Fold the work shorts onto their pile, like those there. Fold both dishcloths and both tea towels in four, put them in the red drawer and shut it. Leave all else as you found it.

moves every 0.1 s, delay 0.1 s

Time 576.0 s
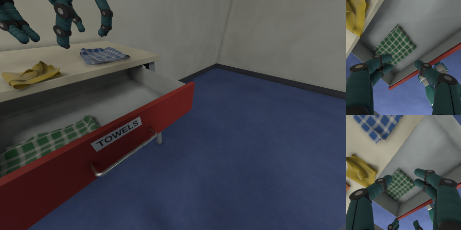C540 R439507360484599500599516500044t500469646i512530646m488530647e519436342 L438507317484599500599516501044t500531645i512470647m488470647e416446249 E454540

hold
B500498501
B500494502
B500491504
B499489505
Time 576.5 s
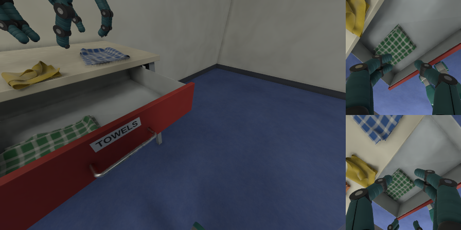C540 R439507360484599500599516500044t500469646i512530646m488530647e519436342 L438507317484599500599516501044t500531645i512470647m488470647e416446249 E454540

R500500500 B499487506
B500484506
B500482507
B499479509
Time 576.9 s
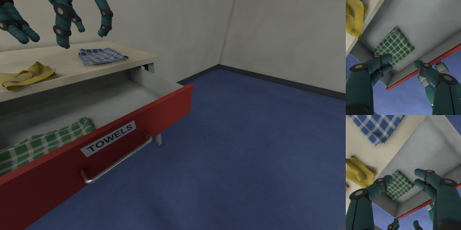C540 R439507360484599500599516500044t500469646i512530646m488530647e519436341 L438507317484599500599516501044t500531645i512470647m488470647e416446249 E454540

B499477510
B499475511
B499473512
B499471512
